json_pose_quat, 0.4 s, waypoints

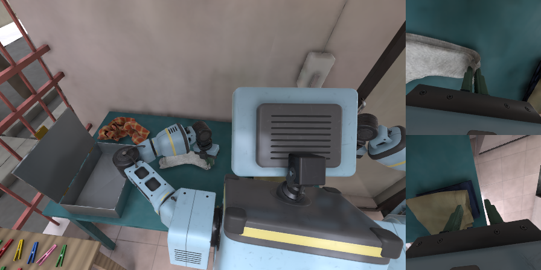R 428 -263 903, 0 1 -100, 2 -100 -1, 49. L 454 233 756, -7 -22 -97, -29 -93 23, 6. Base. Camera -107 202 1569, 67 8 -74, 14 -99 2
{"right": {"position": [0.428, -0.263, 0.903], "rotation": [0.003, -1.000, -0.008, -0.002], "gripper": 0.049}, "left": {"position": [0.454, 0.233, 0.756], "rotation": [0.117, 0.982, -0.148, -0.016], "gripper": 0.006}, "base": [0.000, 0.000, 0.000]}

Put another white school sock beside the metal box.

{"right": {"position": [0.429, -0.264, 0.903]}, "left": {"position": [0.457, 0.243, 0.760], "rotation": [0.246, 0.958, -0.144, -0.035], "gripper": 0.007}}
